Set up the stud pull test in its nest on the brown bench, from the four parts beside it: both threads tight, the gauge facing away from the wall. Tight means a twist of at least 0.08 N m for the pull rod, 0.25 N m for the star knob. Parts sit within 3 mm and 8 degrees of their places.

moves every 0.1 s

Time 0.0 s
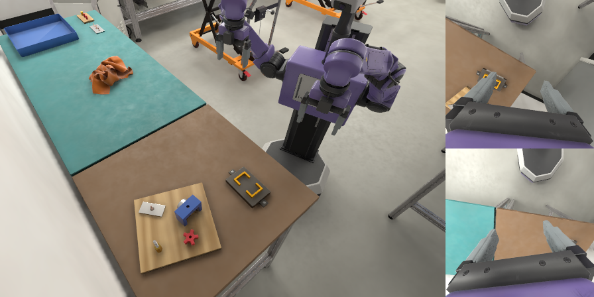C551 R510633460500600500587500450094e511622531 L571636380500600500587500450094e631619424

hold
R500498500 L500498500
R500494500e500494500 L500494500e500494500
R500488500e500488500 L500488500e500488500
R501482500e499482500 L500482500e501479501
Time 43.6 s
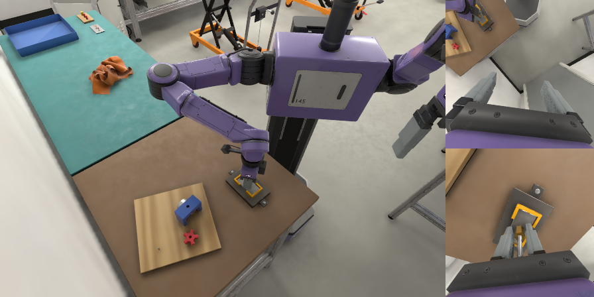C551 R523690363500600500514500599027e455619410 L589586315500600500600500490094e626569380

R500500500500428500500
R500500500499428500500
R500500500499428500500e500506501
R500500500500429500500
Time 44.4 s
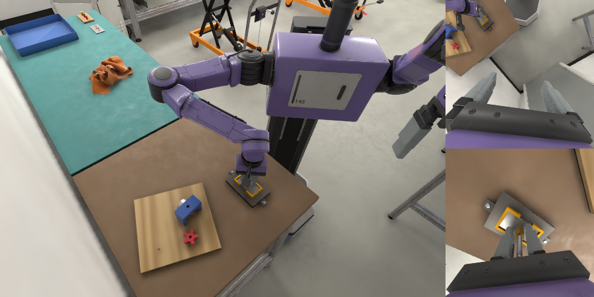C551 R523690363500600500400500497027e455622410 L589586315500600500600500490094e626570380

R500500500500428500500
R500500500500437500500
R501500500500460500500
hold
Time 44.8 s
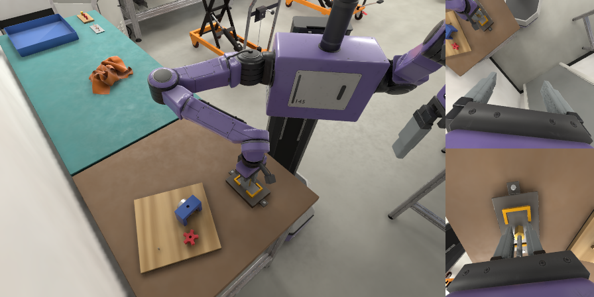C551 R523690363500600500430500429027e455623411 L589586315500600500600500490094e626570380

hold
hold
R500499500500500500473
hold
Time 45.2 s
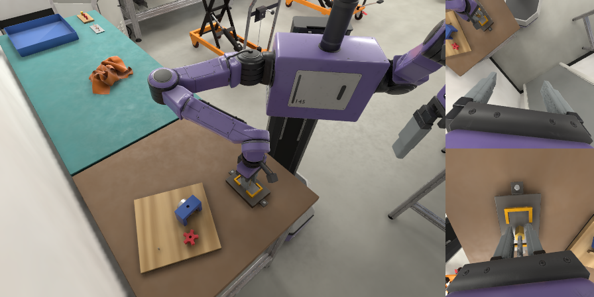C551 R523690363500600500432500427022e455623410 L589586315500600500600500490094e626570380

hold
hold
R500500500500502500500
R500500501500519500500
R500499501500541500500e499501502
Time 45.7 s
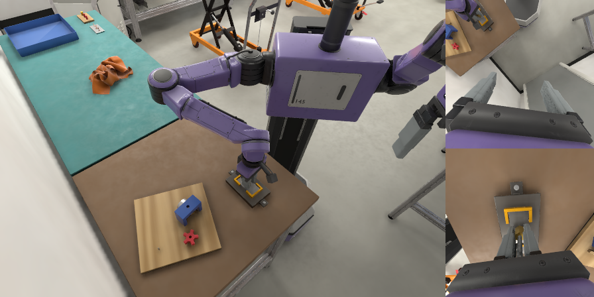C551 R523690363500600500429500430019e455623410 L589586315500600500600500490094e626570380

R500499501500559500500
R500499500500565500500
R500499500500566500500
R500500500500566500500
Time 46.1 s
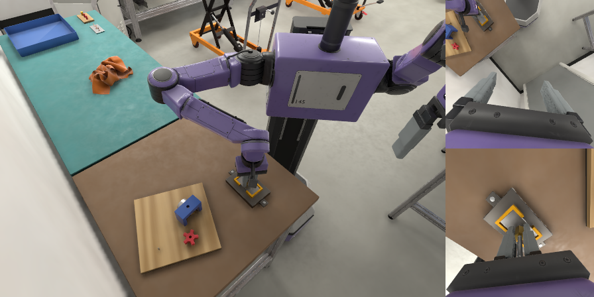C551 R523690363500600500400500497019e455622411 L589586315500600500600500490094e625570379

R500500500500567500500e500498499
R500499500500567500500
R500499500500567500500
R500499500500567500500
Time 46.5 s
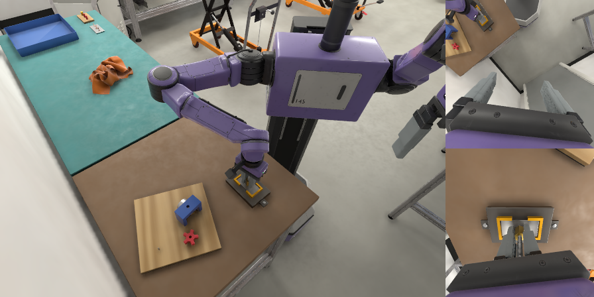C551 R523690363500600500429500571019e455621411 L589586315500600500600500490094e626569380

R500500500500567501500e501497498
R500499500500567501500
R500499500500567500500
R500500500500567500500
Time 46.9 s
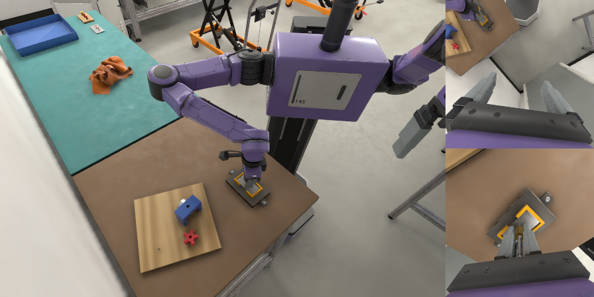C551 R523690363500600500503500600019e455620410 L589586315500600500600500490094e626570380

R500500500500567500500e501496499
R500499500500566500500
R500499500500566500500
R500499500500567500500e501496499
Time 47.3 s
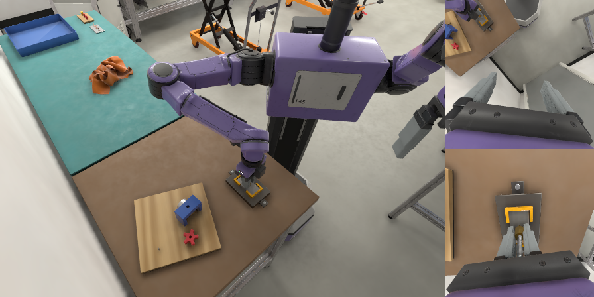C551 R523690363500600500575500566019e455618410 L589586315500600500600500490094e625570379

R500499500500567500500
R500500500500567500500
R500500500500567500500e501496499
R500499500500567500500
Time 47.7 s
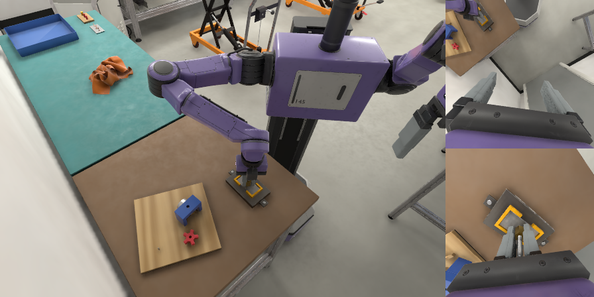C551 R523690363500600500600500491019e456616410 L589586315500600500600500490094e625570379

R500499500500567500500
R500499500500567500500e501495499
R500500500500567500500
R500500500500565500500
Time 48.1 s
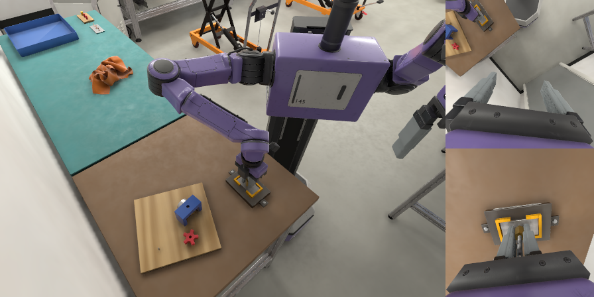C551 R523690363500600500561500421019e456614409 L589586315500600500600500490094e626569380

R500500500500548500500
R500499500500526500500
hold
hold
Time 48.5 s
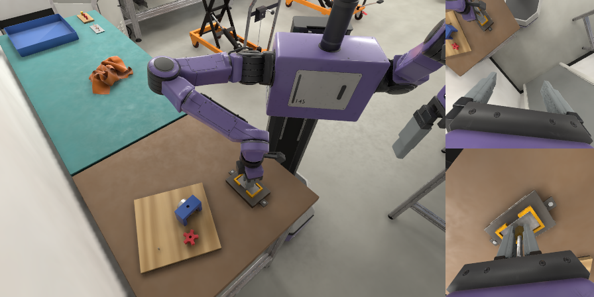C551 R523690363500600500523500403019e456613409 L589586315500600500600500490094e626569380

hold
hold
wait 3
R500499500500500501514
R500499500500500501508
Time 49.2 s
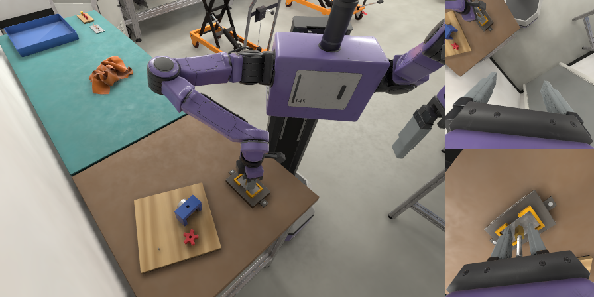C551 R523690363500600500523500403032e456613409 L589586315500600500600500490094e626569380

hold
hold
R500500500500491500500
R500499500500469500500e498507502
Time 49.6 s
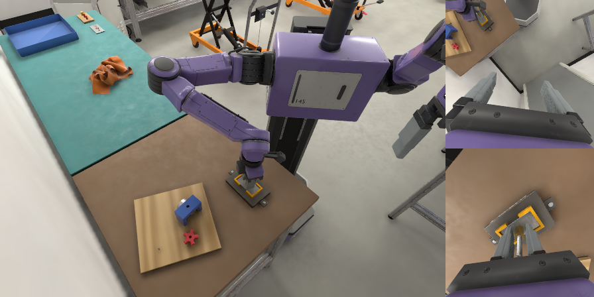C551 R523690363500600500528500404027e457612409 L589586315500600500600500490094e626569380

R500499500500446500500
R500500501500433500500
R500500500500429500500
R500500500500429500500e499507501
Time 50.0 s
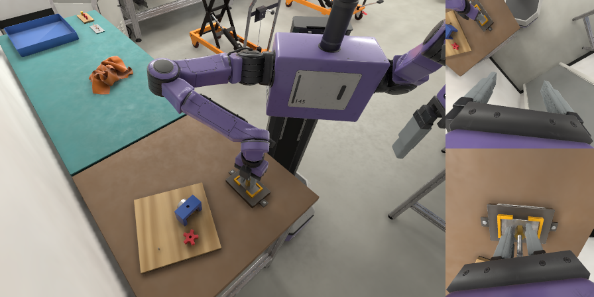C551 R523690363500600500588500452027e456615410 L589586315500600500600500490094e626570380

R501500500500428500500
R500500500501429500500
R500500500500428500500e499506501
R500500500500429500500
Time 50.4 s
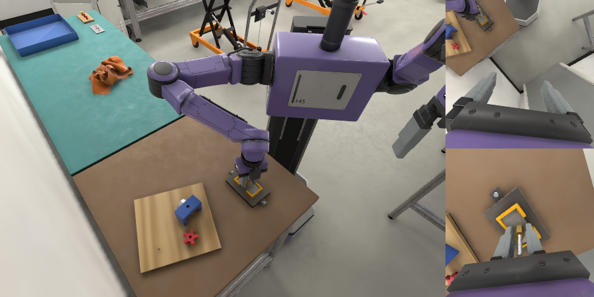C551 R523690363500600500593500537027e456617410 L589586315500600500600500490094e626569380

R500500501500428500500
R500500500500429500500e500506500
R500500500500429500500
R500500500500429500500
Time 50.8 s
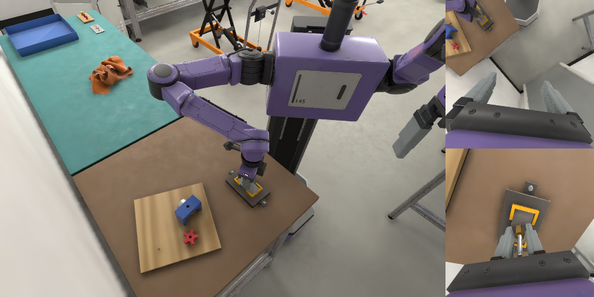C551 R523690363500600500532500595027e455619410 L589586315500600500600500490094e626569380

R500500500500428501500
R500499500500428500500e500506500
R501500500500428500500
R500500500500429500500
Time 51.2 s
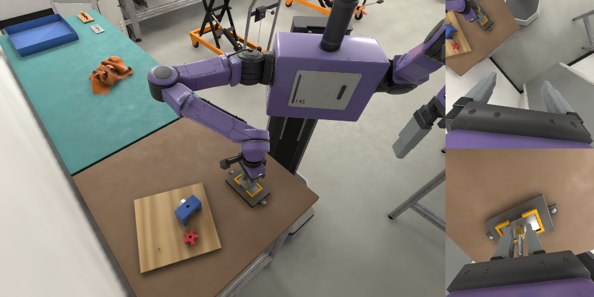C551 R523690363500600500448500585027e455621410 L589586315500600500600500490094e626569380

R500500500499429500500
R500500500500429500500e498506501
R500500500500429500500
R500500501500429500500
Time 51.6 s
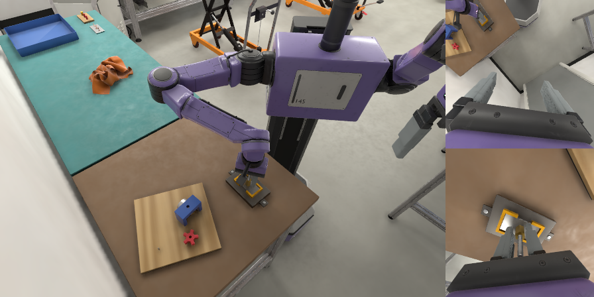C551 R523690363500600500401500515027e455622410 L589586315500600500600500490094e626569380

R500500500500428500500
R500500500500428500500e499505501
R500500500500437500500
R500500500500460500500
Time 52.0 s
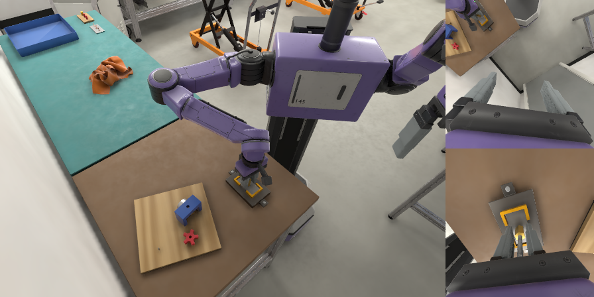C551 R523690363500600500422500438027e455624411 L589586315500600500600500490094e626570380

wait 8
R500500500500500500473
hold
hold
hold
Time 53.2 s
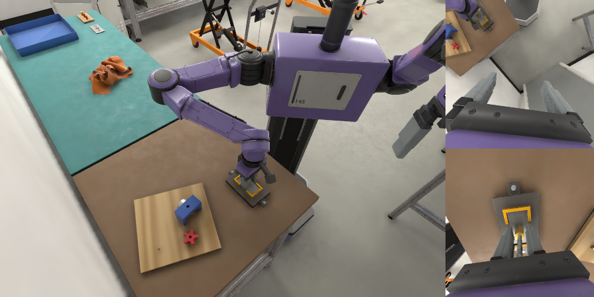C551 R523690363500600500427500432027e455624411 L589586315500600500600500490094e626570380

hold
hold
hold
hold
R500500500500509500500
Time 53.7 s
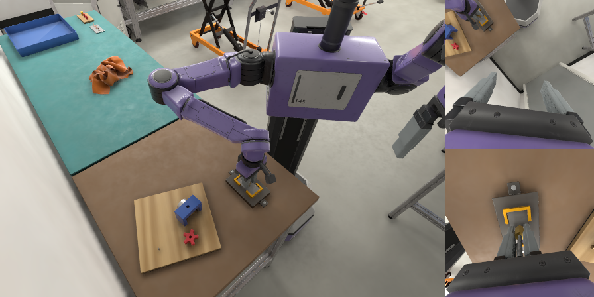C551 R523690363500600500427500432019e455624411 L589586315500600500600500490094e626570380

R500500500500531500500
R500500500500554500500
R500500500500567500500e499498499
R500500500500571500500
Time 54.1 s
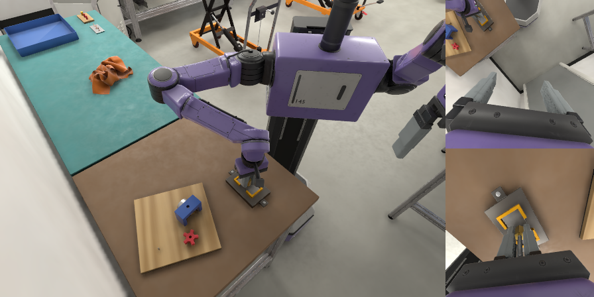C551 R523690363500600500403500477019e455622410 L589586315500600500600500490094e626570380

R500500500500571500500
R500500500500572500500
R501500500500572500500e500497499
R501500500500572500500
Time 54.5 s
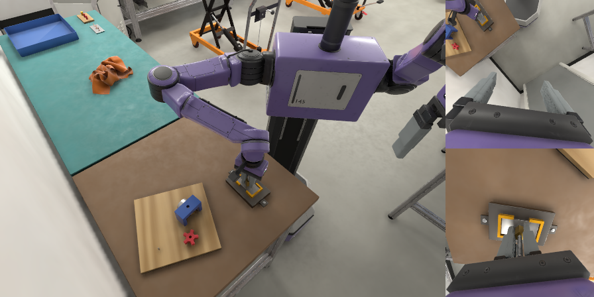C551 R523690363500600500420500560019e455621410 L589586315500600500600500490094e626570380

R501500500500572500500
R500500500499571500500
R500501500500571500500e500497500
R500501500500571500500
